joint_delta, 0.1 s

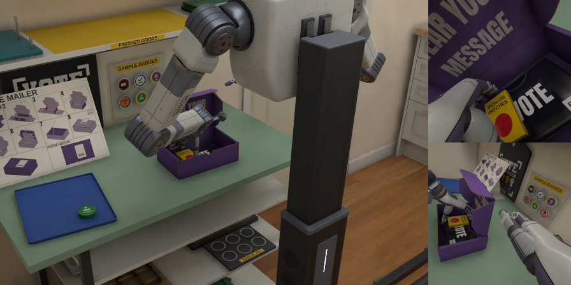R joints 8 44 -13 92 90 -68 -35, 461 -257 1016, -22 38 -90, 71 69 12, 29, tips 56 104 74, 27 143 97, 4 153 102, -18 145 97, -40 123 85. L joints 22 23 -71 91 -7 -63 73, 449 49 854, 0 0 -100, -100 6 0, 96, tips 15 12 123, 21 -108 123, 4 -111 124, -12 -106 122, -27 -98 106. Torso joints 927. Base. Camera -900 934 1766, 71 -53 -47, -59 -80 0

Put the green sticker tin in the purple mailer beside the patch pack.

R500500500500500500500499t500500500i500500500m500500500r501499501l500500500 L505512509546516465484500t500500500i500503501m500505501r500500500l499494497 B500500500
